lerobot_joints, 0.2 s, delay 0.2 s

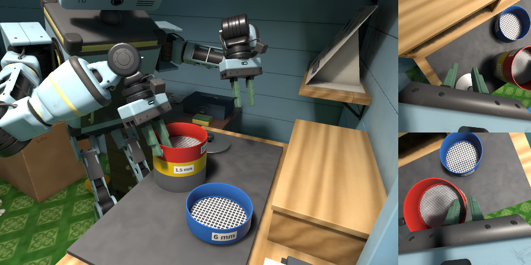R joints 100 27 -55 104 -124 101 46, 581 -111 135, 44 12 -89, 27 -96 0, 24. L joints 108 34 -55 101 -112 101 37, 588 167 186, 39 -14 -91, -33 -94 0, 32. Torso joints 383. Camera 1018 -389 437, -67 59 -45, 66 75 3
{"right_j1.pos": 99.7, "right_j2.pos": 27.1, "right_j3.pos": -55.5, "right_j4.pos": 104.3, "right_j5.pos": -123.6, "right_j6.pos": 100.5, "right_j7.pos": 45.8, "right_grip.pos": 22, "left_j1.pos": 107.6, "left_j2.pos": 34.2, "left_j3.pos": -54.9, "left_j4.pos": 100.6, "left_j5.pos": -111.5, "left_j6.pos": 100.9, "left_j7.pos": 37.1, "left_grip.pos": 29, "t1.pos": 383.5}

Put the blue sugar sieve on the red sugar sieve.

{"right_j1.pos": 106.1, "right_j2.pos": 26.6, "right_j3.pos": -58.0, "right_j4.pos": 96.7, "right_j5.pos": -119.9, "right_j6.pos": 98.5, "right_j7.pos": 43.4, "right_grip.pos": 29, "left_j1.pos": 107.3, "left_j2.pos": 34.1, "left_j3.pos": -55.1, "left_j4.pos": 100.5, "left_j5.pos": -111.7, "left_j6.pos": 100.6, "left_j7.pos": 37.0, "left_grip.pos": 29, "t1.pos": 385.1}
